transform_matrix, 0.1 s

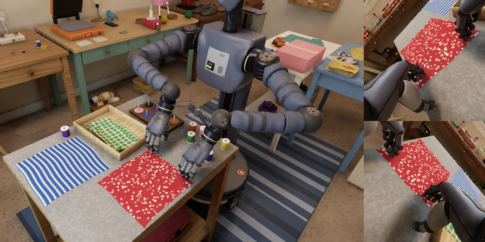R 550 84 813, -6 -2 -100, 96 28 -6, 64, tips 15 7 125, 21 87 126, 4 86 125, -13 87 122, -27 86 110. L 555 263 812, -6 1 -100, -99 16 6, 60, tips 15 -9 124, 21 -85 125, 4 -84 125, -13 -85 121, -28 -87 109. Base. Camera 1101 669 1525, -61 -53 -59, -69 72 7
right matrix: -0.278 0.959 -0.058 0.550 0.960 0.278 -0.021 0.084 -0.004 -0.062 -0.998 0.813; gripper: 0.064; thumb: 0.015 0.007 0.125; index: 0.021 0.087 0.126; middle: 0.004 0.086 0.125; ring: -0.013 0.087 0.122; little: -0.027 0.086 0.110
left matrix: -0.156 -0.986 -0.058 0.555 -0.988 0.156 0.005 0.263 0.004 0.058 -0.998 0.812; gripper: 0.060; thumb: 0.015 -0.009 0.124; index: 0.021 -0.085 0.125; middle: 0.004 -0.084 0.125; ring: -0.013 -0.085 0.121; little: -0.028 -0.087 0.109
base: 0.000 0.000 0.000

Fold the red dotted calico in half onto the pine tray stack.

right matrix: -0.270 0.962 -0.047 0.567 0.963 0.269 -0.017 0.086 -0.004 -0.050 -0.999 0.816; gripper: 0.059; thumb: 0.015 0.011 0.125; index: 0.021 0.085 0.126; ring: -0.013 0.085 0.122; little: -0.027 0.088 0.109
left matrix: -0.165 -0.985 -0.042 0.570 -0.986 0.165 0.006 0.263 0.001 0.043 -0.999 0.816; gripper: 0.061; index: 0.021 -0.084 0.125; ring: -0.012 -0.085 0.121
